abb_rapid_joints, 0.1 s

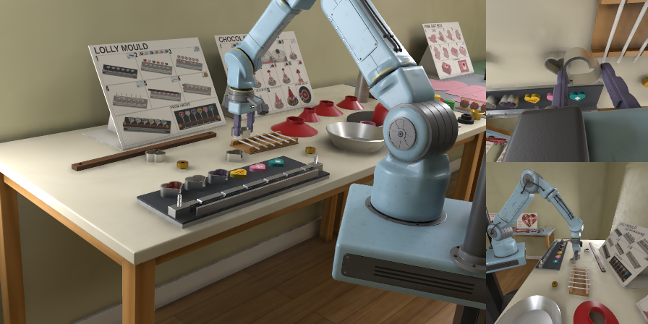R joints 37 42 6 100 -19 45 -15, 508 -288 855, 0 0 -100, -40 -92 0, 46. Torso joints 490. Base. Camera 145 1149 1303, 22 -91 -34, -96 -26 7
MoveAbsJ [37.1,42.2,6.3,99.5,-18.6,44.7,-15.2], vmax, fine, tool0;
g_MoveTo 45.7;
Set_torso [490.1];
Set_base [0.0,0.0,0.0];

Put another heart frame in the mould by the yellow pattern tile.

MoveAbsJ [35.5,38.4,9.3,108.6,-20.6,39.1,-19.6], vmax, fine, tool0;
g_MoveTo 38.1;
Set_base [-0.1,-0.2,0.0];
